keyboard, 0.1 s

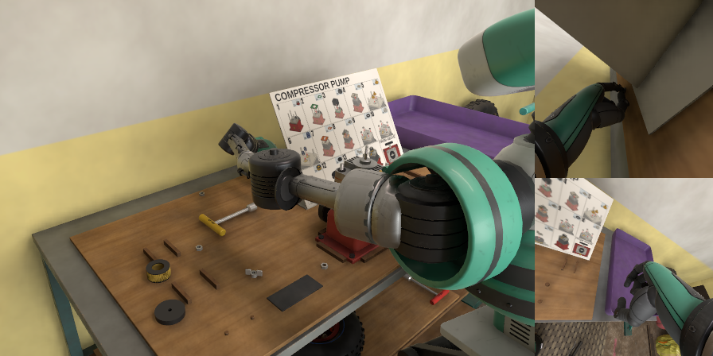R 600 293 1053, -1 100 0, -33 0 94, 12, tips 17 28 107, 18 66 108, 6 43 74, -10 41 66, -21 38 59. L -5 569 1156, -7 89 45, -78 23 -58, 0, tips 33 -78 95, 29 -111 121, 5 -40 64, -10 -37 59, -22 -37 54. Base. Camera 578, 0 46 89, 100 -1 0

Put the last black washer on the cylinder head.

L> a1 s1 index 1 1 1
